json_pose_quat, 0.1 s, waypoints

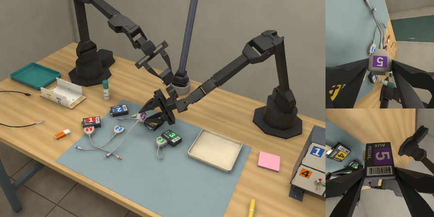R 201 -14 206, 8 71 -70, -62 58 52, 49. L 350 -42 91, 31 -84 -44, 11 -43 90, 39. Camera 1156 304 828, -74 -25 -62, -35 94 4
{"right": {"position": [0.201, -0.014, 0.206], "rotation": [0.160, -0.293, 0.875, 0.350], "gripper": 0.049}, "left": {"position": [0.350, -0.042, 0.091], "rotation": [0.518, 0.839, 0.128, 0.105], "gripper": 0.039}}

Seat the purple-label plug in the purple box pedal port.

{"right": {"position": [0.200, -0.013, 0.206], "gripper": 0.040}, "left": {"position": [0.323, -0.035, 0.100], "rotation": [0.566, 0.813, 0.137, 0.016], "gripper": 0.029}}
